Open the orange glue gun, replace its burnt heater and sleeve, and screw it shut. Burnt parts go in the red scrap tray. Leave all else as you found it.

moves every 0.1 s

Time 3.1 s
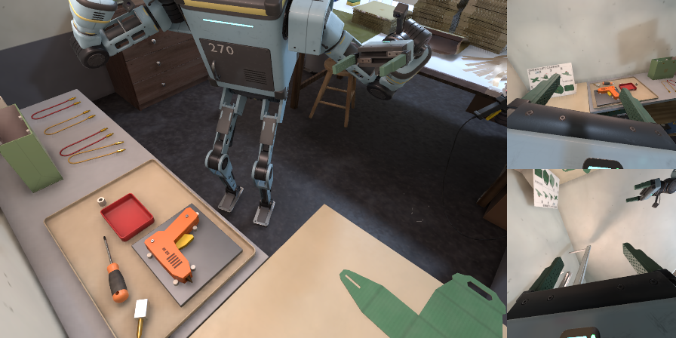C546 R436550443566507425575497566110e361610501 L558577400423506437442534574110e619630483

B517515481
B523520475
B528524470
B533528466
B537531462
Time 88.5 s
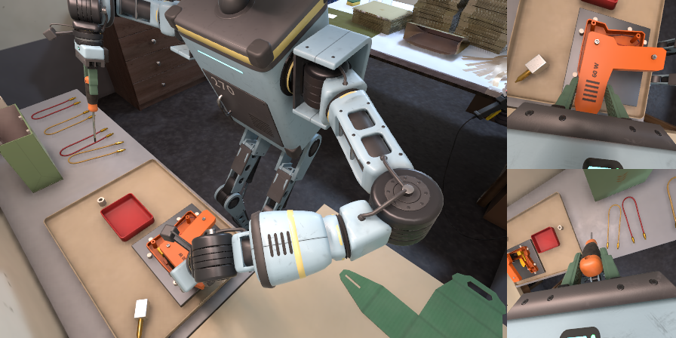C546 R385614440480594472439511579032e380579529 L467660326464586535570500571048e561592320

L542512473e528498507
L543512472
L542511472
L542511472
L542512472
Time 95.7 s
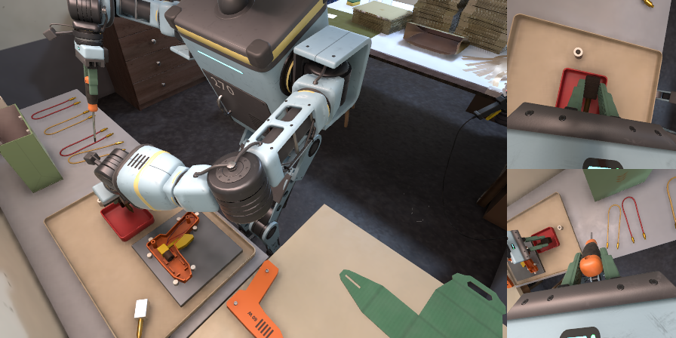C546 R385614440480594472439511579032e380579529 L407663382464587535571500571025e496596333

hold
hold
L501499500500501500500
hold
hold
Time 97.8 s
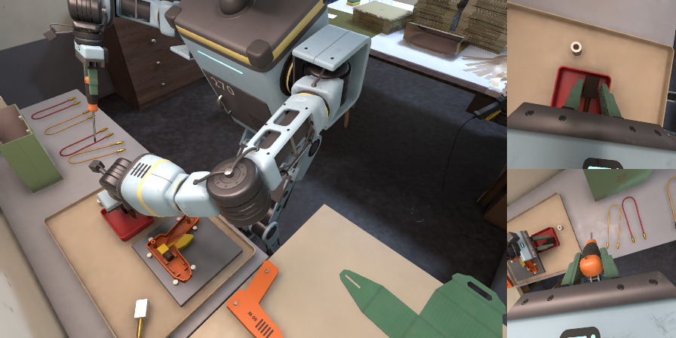C546 R385614440480594472439511579032e380579529 L407669382464587535571500570031e495600334

L508478492502500502490
L518484482504500504500
L527490471505500505500
L532494467506500506500
L533496466507500506500
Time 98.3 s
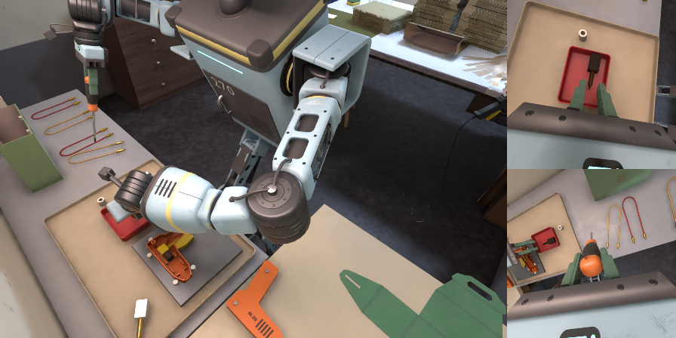C546 R385614440480594472439511579032e380579529 L420662369457580542571501571021e512599325

L534496465507500506500e552507485
L534496466507500506500e551506489
L535496465507500506500
L535496465507500506500
L534496465507500506500
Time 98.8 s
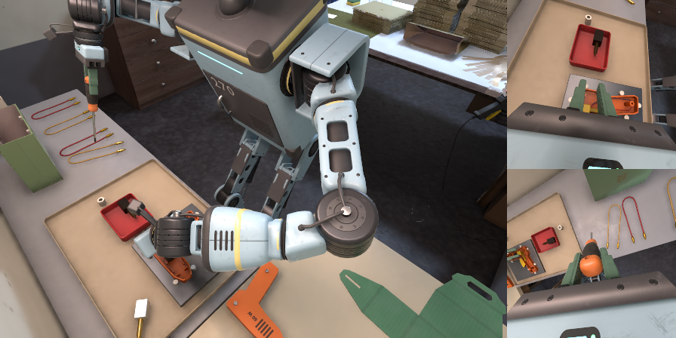C546 R385614440480594472439511579032e380579529 L438660350448568551570500571021e540604320

L531499468506500506500
L524503475505500505500
L515505485503500503500
R500500500 L506506493
L501504499
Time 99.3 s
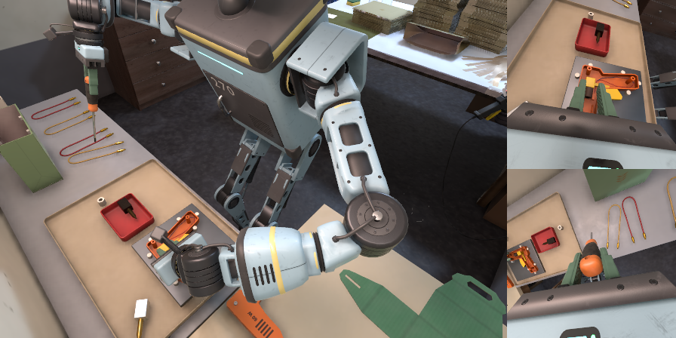C546 R385614440480594472439511579032e380579529 L447661340444562555570500571021e553607321

hold
hold
hold
L500511500
L500520500
L500519500
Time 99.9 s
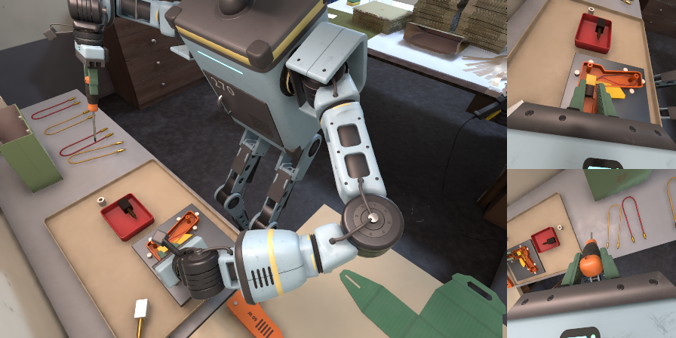C546 R385614440480594472439511579032e380579529 L447666341444562555570500571021e552609322

L500511499
L500507499
L500504500
hold
hold
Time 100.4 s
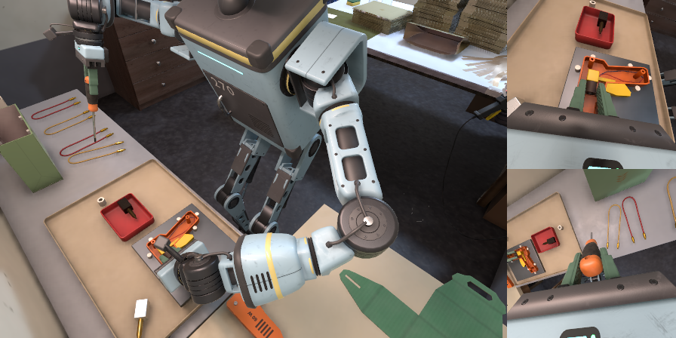C546 R385614440480594472439511579032e380579529 L447669340444562555570500571021e551611322

L500501500500500500496
hold
L500501500500500500496
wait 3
L500490500
L500479500
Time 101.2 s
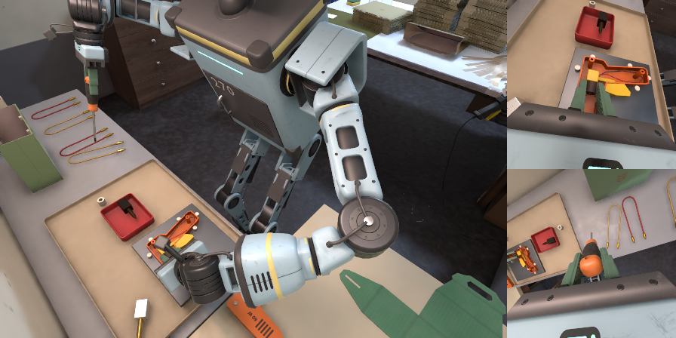C546 R385614440480594472439511579032e380579529 L447668341444562555570500571019e551611322

L498474501e502485496
L495478504
L488484509500500499500
L480492515499500499500
L472498520498500498500
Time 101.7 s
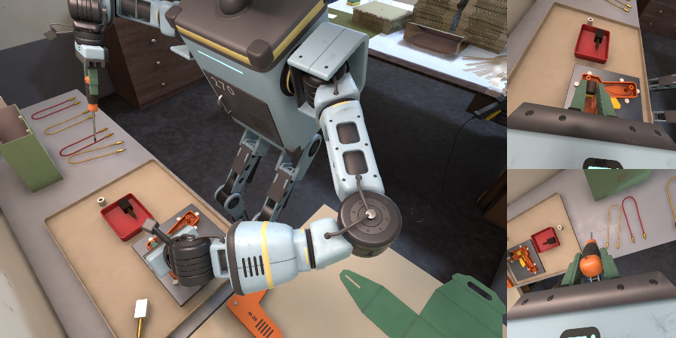C546 R385614440480594472439511579032e380579529 L442658344444563555570500571019e548606321

L466504525498500498500
L462507528498500498500e459500502
L461508529497500498500
L461509528497500498500
L461510529497500498500
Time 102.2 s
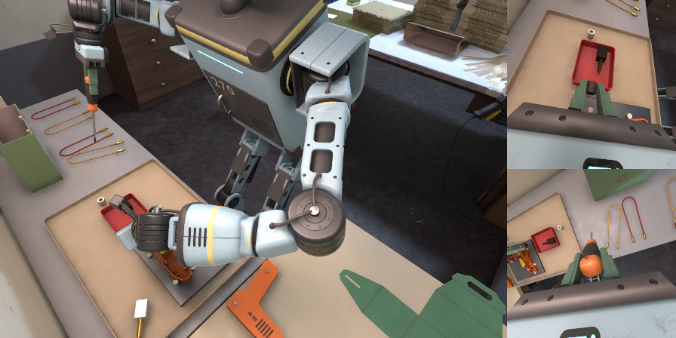C546 R385614440480594472439511579032e380579529 L422662359448567552570500571019e526606322

L460509529497500498500
L463507527498500498500
L478505517499500498500
L493502505
L500500499
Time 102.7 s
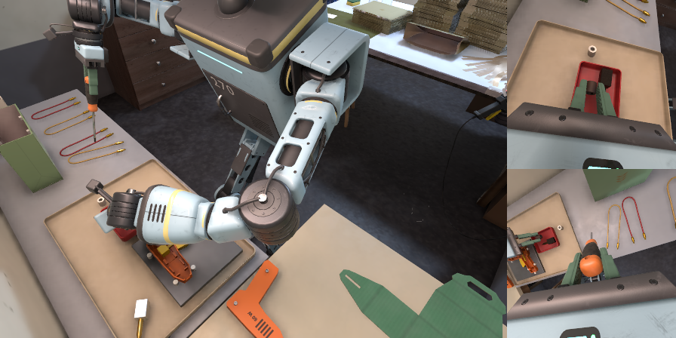C546 R385614440480594472439511579032e380579529 L408665370450571550571500571019e509607328

hold
L500501500
L500508500
L501514499
L502516500
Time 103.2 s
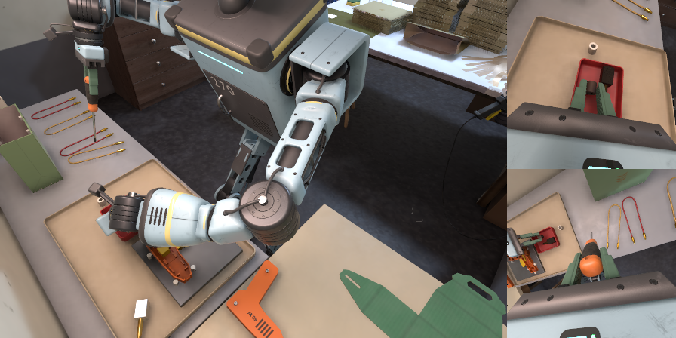C546 R385614440480594472439511579032e380579529 L408668370450571550571500571019e509609329

L501512500
L500509500
L500505500
L500502500
hold
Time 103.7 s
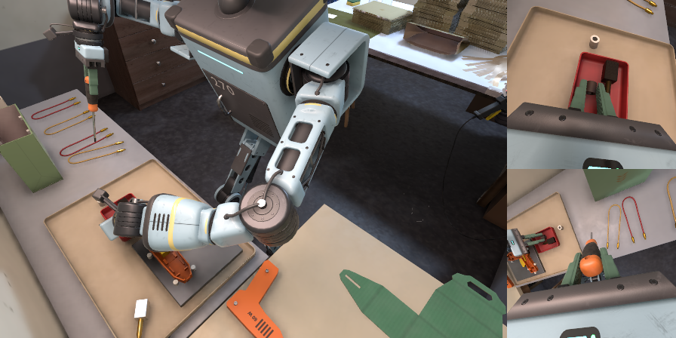C546 R385614440480594472439511579032e380579529 L408672370450571550571500571019e509612330

hold
L500500500500500500510
L500500500500500500504
hold
hold
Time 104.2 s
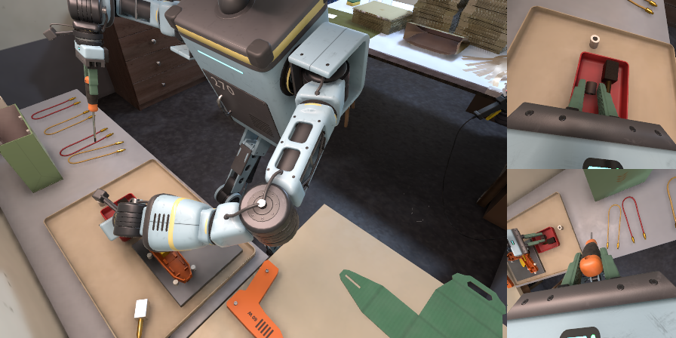C546 R385614440480594472439511579032e380579529 L408672370450571550571500571023e509612330

L500498500e499494498
L500486500500499500500e500487495
L499474500500498499509
L498474501504494496500
L497481503508488492500
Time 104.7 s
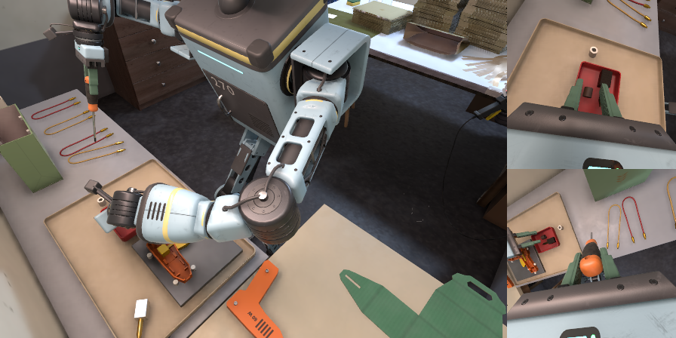C546 R385614440480594472439511579032e380579529 L408663370449571550565494575032e509606328

L494491505513480486500
L492497507516474482500
L492501507518471480500
L491501507519470480500
L491502507519470480500
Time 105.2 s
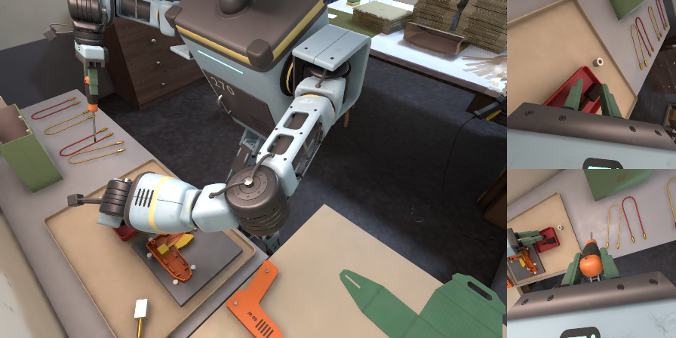C546 R385614440480594472439511579032e380579529 L403662374450572547514453587032e503600329

L491501507519470480500e484486506
L492502508518470480500
L491502507518469480500
L491501507519469480500
L492501507518469481500
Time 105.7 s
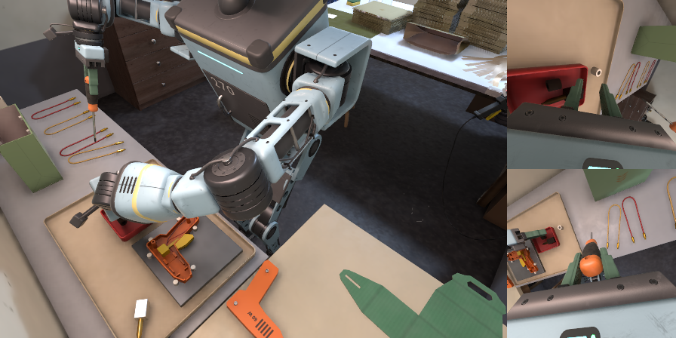C546 R385614440480594472439511579032e380579529 L398663377451575545449433555032e495593333

L492502507518469481500
L491502508518469481500
L491502508518468481500
L491501507518468482500
L492502507518468482500
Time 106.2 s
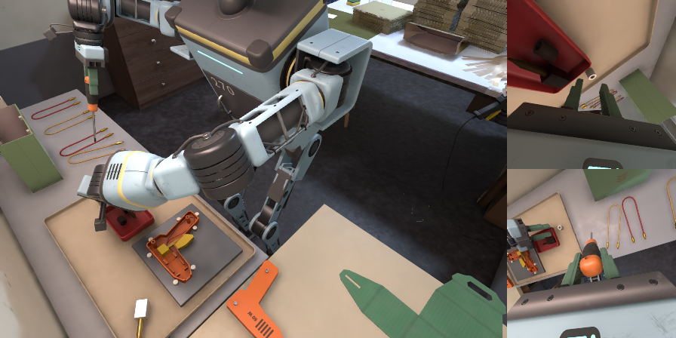C546 R385614440480594472439511579032e380579529 L393664381451576542414450491032e487587339

L492502507518469482500
L491501507518468482500
L492502507518468482500
L491502508518468482500
L492501507516470484500
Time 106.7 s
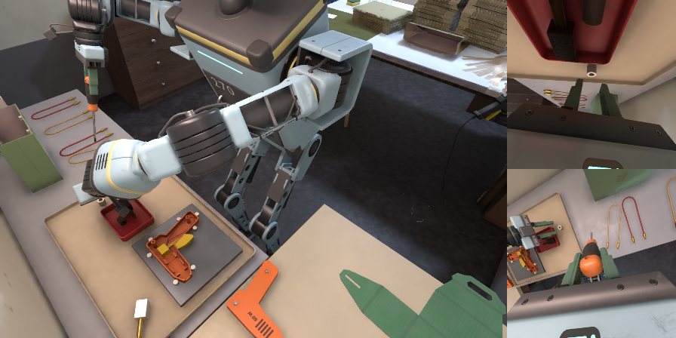C546 R385614440480594472439511579032e380579529 L389665385452578540428492431032e480582346

L495500504510481490500
hold
hold
L500501500500500500500
hold
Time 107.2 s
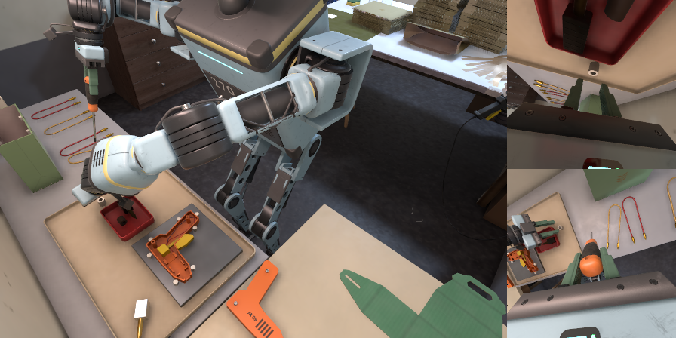C546 R385614440480594472439511579032e380579529 L388665386452579539436500423032e478580349

L500502500
L501509499
L501518499
L500520500
L500516500
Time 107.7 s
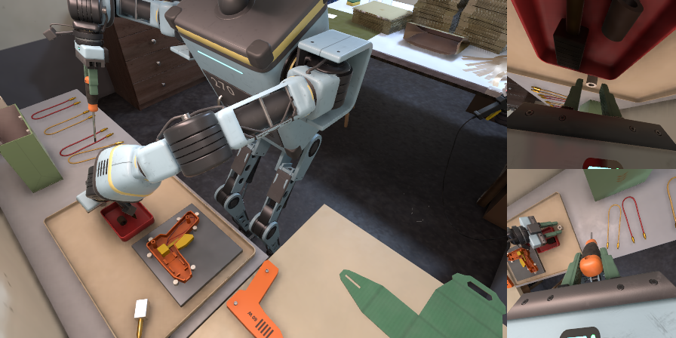C546 R385614440480594472439511579032e380579529 L388672386452579539436500423032e477585349

L500511500
L500508501
L500505500
L500503500
hold
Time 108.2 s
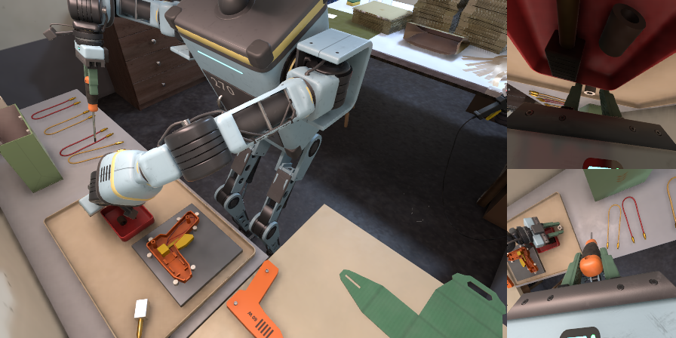C546 R385614440480594472439511579032e380579529 L388675386452579539436500423032e477589350

hold
L500500500500500500496
hold
hold
L500500500500500500496
hold
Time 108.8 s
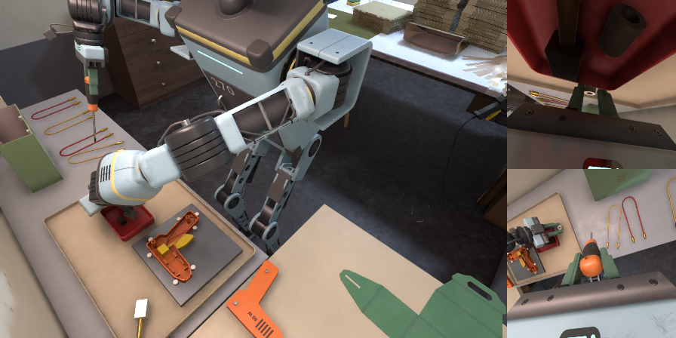C546 R385614440480594472439511579032e380579529 L388675386452579539436500423024e477589350

L500500500500500500496
hold
L500500500500500500496
hold
L500500500500500500496
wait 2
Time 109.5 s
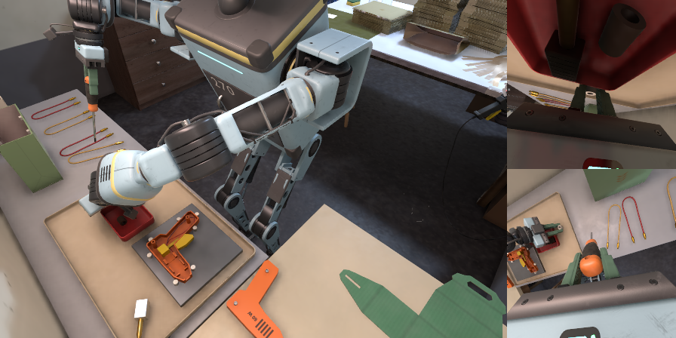C546 R385614440480594472439511579032e380579529 L388675386452579539436500423019e477589350

L500484500
L501468500500501500505
L503464497498504502500
L507471495496508505500
L512480490492515509500
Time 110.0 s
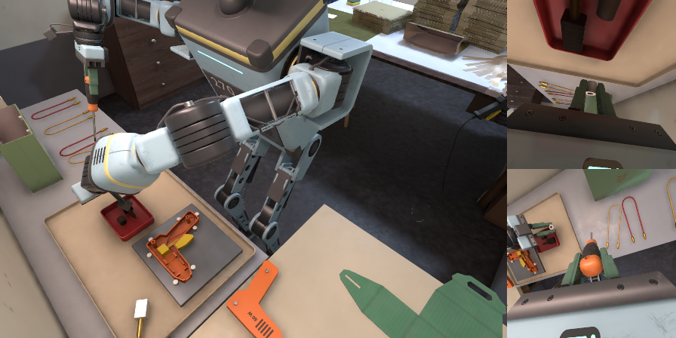C546 R385614440480594472439511579032e380579529 L390661384452578540430493429019e479578347

L518489486488522513500
L522496483485527516500
L524499481484530518500
L525500481484531518500
L525500480483530519500
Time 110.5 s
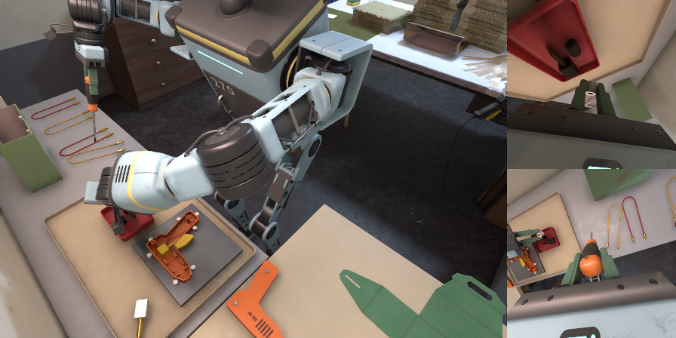C546 R385614440480594472439511579032e380579529 L403659374450575543414453480019e494580333

L525500481483530519500
L525500481483530520500
L525500480482529520500
L525500480482529520500
L524500481482529520500
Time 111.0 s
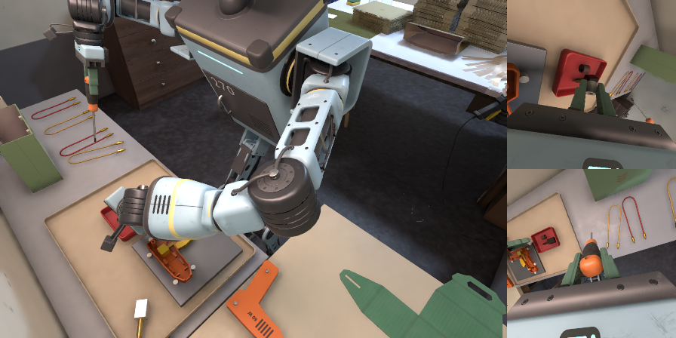C546 R385614440480594472439511579032e380579529 L416659364447571547443430543019e514590323

L525501481482529521500
L525500481482528521500
L525500481482528521500
L525500481481528522500
L525500481481527522500
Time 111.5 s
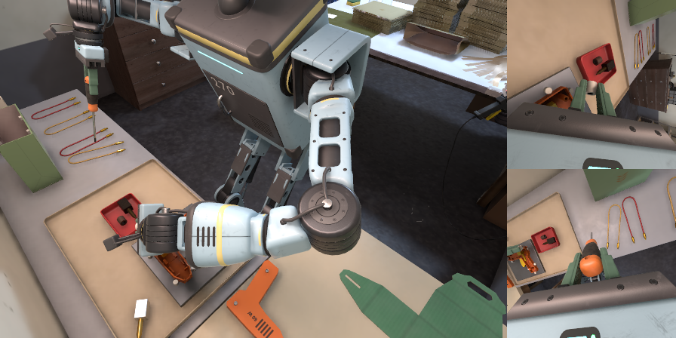C546 R385614440480594472439511579032e380579529 L430659353445567550504442581019e533600320

L525500480481527522500
L525500480481527522500
L525501481480527523500
L525501481481526523500
L521503484484522519500
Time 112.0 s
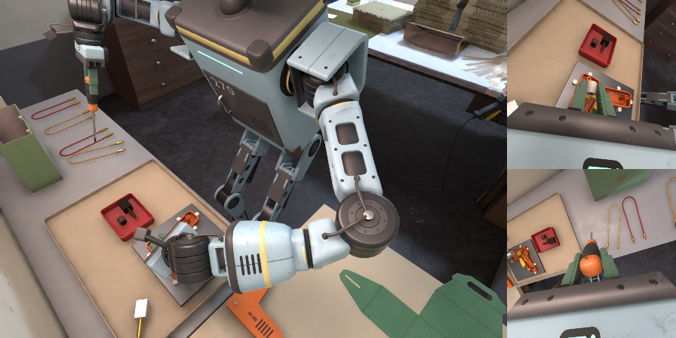C546 R385614440480594472439511579032e380579529 L444659343443562554559485579019e549607321

L516506487487518515500
L509507493492511509500
L503507498
hold
hold
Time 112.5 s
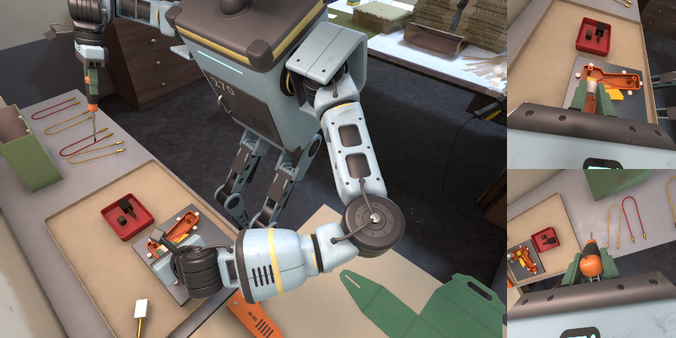C546 R385614440480594472439511579032e380579529 L447662340444562555570500571019e552609322

hold
L502506500
L503511500
L502512500
L500509500499500500500
